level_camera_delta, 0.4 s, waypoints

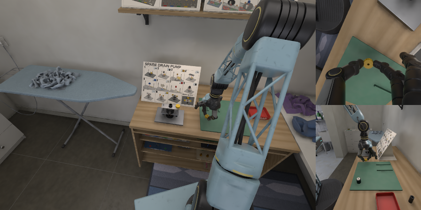R 332 774 665, 0 100 -1, -34 1 94, 23, tips 0 -24 175, 30 95 176, 0 22 177, -30 95 176. Camera 1638, 0 71 70, 100 0 0

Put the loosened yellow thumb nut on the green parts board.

R500524502500500500485t500514495i500500500m500479492r500500500
